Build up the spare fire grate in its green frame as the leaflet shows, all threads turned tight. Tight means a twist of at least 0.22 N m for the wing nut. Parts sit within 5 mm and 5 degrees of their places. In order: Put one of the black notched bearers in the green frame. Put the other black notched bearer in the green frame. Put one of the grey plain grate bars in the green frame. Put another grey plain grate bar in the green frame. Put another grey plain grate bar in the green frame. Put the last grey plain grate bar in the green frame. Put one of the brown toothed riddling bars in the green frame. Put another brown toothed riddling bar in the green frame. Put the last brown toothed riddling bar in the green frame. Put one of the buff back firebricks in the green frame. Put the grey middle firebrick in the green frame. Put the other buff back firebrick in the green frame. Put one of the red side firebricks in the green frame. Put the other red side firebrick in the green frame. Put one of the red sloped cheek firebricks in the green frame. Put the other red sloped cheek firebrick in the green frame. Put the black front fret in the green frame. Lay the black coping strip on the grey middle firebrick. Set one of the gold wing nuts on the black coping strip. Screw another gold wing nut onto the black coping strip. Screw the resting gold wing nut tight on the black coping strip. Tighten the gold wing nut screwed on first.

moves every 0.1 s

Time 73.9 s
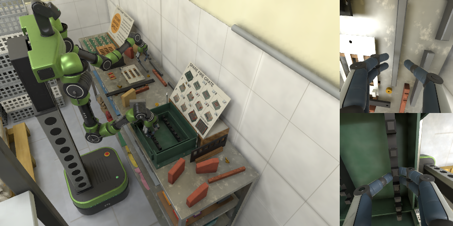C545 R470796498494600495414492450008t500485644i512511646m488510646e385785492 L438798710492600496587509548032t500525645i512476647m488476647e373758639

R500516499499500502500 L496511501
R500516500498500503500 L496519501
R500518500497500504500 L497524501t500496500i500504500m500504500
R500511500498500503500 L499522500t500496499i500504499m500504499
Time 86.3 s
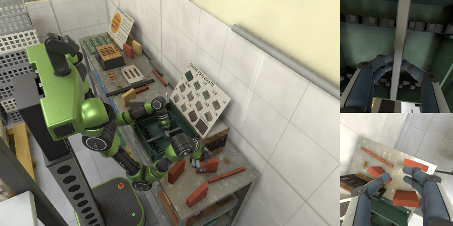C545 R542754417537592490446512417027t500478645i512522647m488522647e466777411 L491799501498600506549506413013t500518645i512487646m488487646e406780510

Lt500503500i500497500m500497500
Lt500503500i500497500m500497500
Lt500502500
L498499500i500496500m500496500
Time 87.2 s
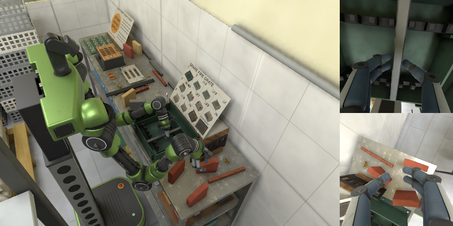C545 R542754417537592490446512417027t500478645i512522647m488522647e466777411 L491799501498600506549506413024t500521646i512480646m488480646e405780510

L499494501
L499486501
L499470503500499500500t500504500i500496500m500496500
L500452506500498500500
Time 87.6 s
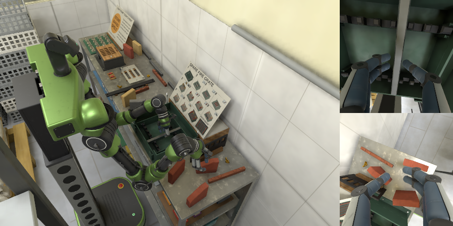C545 R542754417537592490446512417027t500478645i512522647m488522647e466777411 L491793501498600506550506414028t500523645i512478647m488478646e407779510

L502439516499493498500t500503500
L504434529498486496500
L505438543497479494500
L507445554497474494500
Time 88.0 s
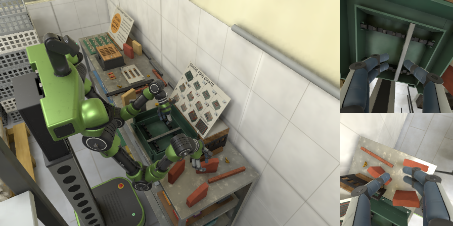C545 R542754417537592490446512417027t500478645i512522647m488522647e466777411 L493772511502600504564501423032t500525645i512476647m488476647e416775514

L508453562498472495500
L510459566499471496500
L511464569499471498500
L512469571500471501500
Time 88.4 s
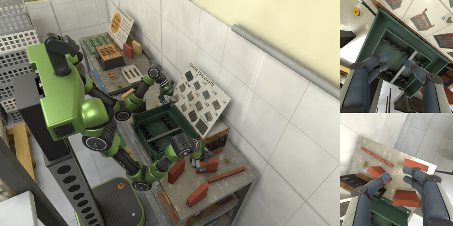C545 R542754417537592490446512417027t500478645i512522647m488522647e466777411 L497758534505600503586497449032t500525645i512476647m488476647e424769524

L512473573500472503500
L512476575500473506500
L513479576500474507500
L513482577500474508500
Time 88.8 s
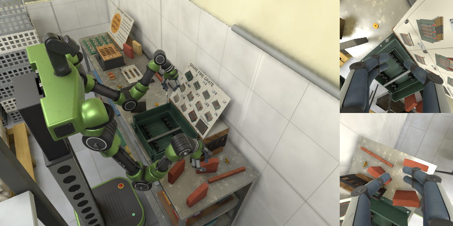C545 R542754417537592490446512417027t500478645i512522647m488522647e466777411 L501750560497600502598504480032t500525645i512476647m488476647e433760536

L513486577500474506500
L512488577500473504500
L512491577500473501500
L512494577501474500500
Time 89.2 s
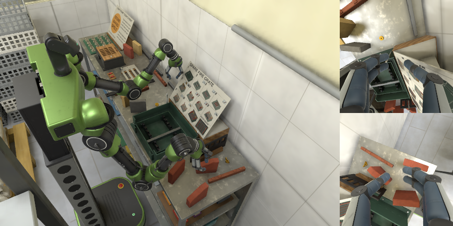C545 R542754417537592490446512417027t500478645i512522647m488522647e466777411 L505746586491600499599509511032t500525645i512476647m488476647e438748549

L512498574501476500500
L511501568501478500500
L510504559501482500500
L508507548502486500500
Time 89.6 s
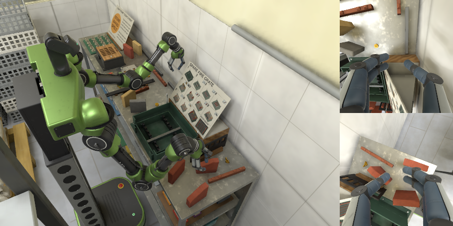C545 R542754417537592489446512417027t500478645i512522647m488522647e466777411 L509746609491600496593510536032t500525645i512476647m488476647e440736559

L507510540503490500500
L506515534503492500500
L504522526503495500500
L503530516502497500500
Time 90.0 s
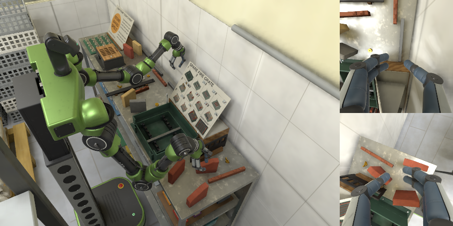C545 R542754417537592489446512417027t500478645i512522647m488522647e466777411 L511752621491600498589509545032t500525645i512476647m488476647e440730564

L501536507
L499539502500499499500
L499539500500499499500
L498539499
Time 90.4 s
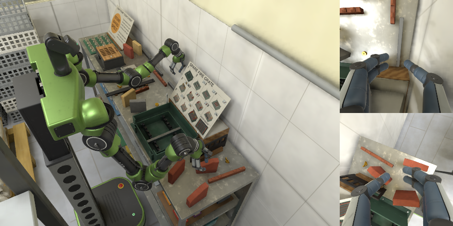C545 R542754417537592489446512417027t500478645i512522647m488522647e466777411 L511765622491600498588509546032t500525645i512476647m488476647e438735563

L499539499500499499500
L499539499
L499539499500499499500
L498541499499499500500
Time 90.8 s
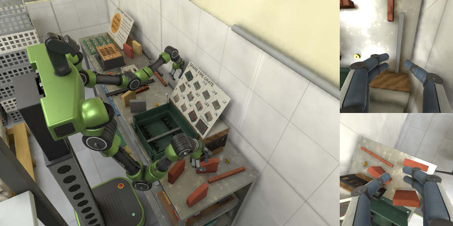C545 R542754417537592489446512417027t500478645i512522647m488522647e466777411 L512779622491600497588509547032t500525645i512476647m488476647e436739561

L498544499499498499500
L499547500
L499544500
L499534500
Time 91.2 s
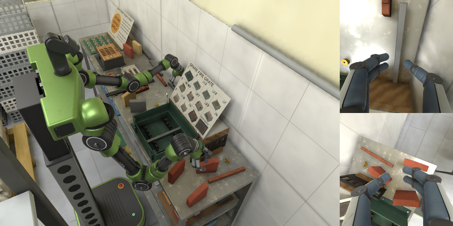C545 R542754417537592489446512417027t500478645i512522647m488522647e466777411 L512795622492600496587509548032t500525645i512476647m488476647e434742560

L499520499
L498509499
hold
hold
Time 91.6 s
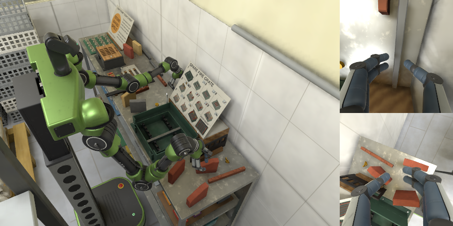C545 R542754417537592489446512417027t500478645i512522647m488522647e466777411 L511799622492600496587509548032t500525645i512476647m488476647e434743560

hold
L499505499500499500500
L499511499
L499519499499499500500
